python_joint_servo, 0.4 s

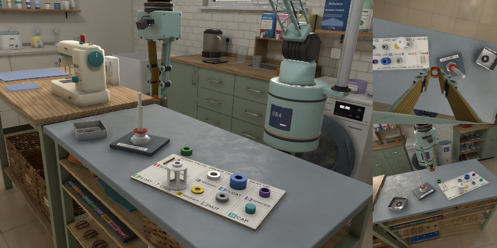R joints -1 42 80 0 58 -2, 921 26 235, 1 1 -100, 6 -100 -1, 28. Torso joints 147. Camera 1530 843 477, -63 -70 -33, -75 66 3
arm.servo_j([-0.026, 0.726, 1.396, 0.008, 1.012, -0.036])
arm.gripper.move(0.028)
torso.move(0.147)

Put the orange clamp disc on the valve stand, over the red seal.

arm.servo_j([0.075, 0.729, 1.359, 0.000, 1.050, -0.132])
arm.gripper.move(0.019)
